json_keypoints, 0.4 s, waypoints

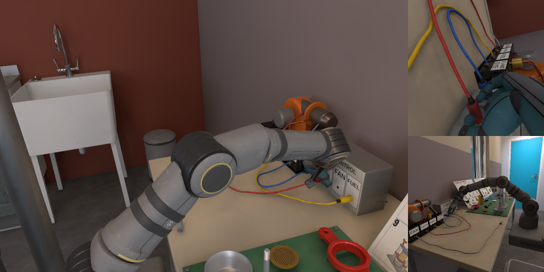R 627 204 32, 46 3 -89, -6 100 0, 13, tips 14 22 91, 14 58 91, 6 37 58. Base. Camera 157 -401 509, 22 88 -42, 96 -26 -6
{"arm": {"points": [571.7, 200.9, 138.1, 628.4, 187.8, 31.9, 626.6, 220.7, 31.9], "thumb": [14.5, 21.8, 90.9], "index": [14.2, 57.8, 91.4], "middle": [5.7, 36.8, 58.4]}, "base": [0.0, 0.0, 0.000]}

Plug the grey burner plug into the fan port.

{"arm": {"points": [544.4, 211.0, 166.4, 597.9, 188.4, 59.9, 598.1, 223.7, 58.4], "thumb": [14.5, 19.8, 90.9], "index": [14.2, 59.4, 91.4], "middle": [5.7, 36.9, 61.5]}}
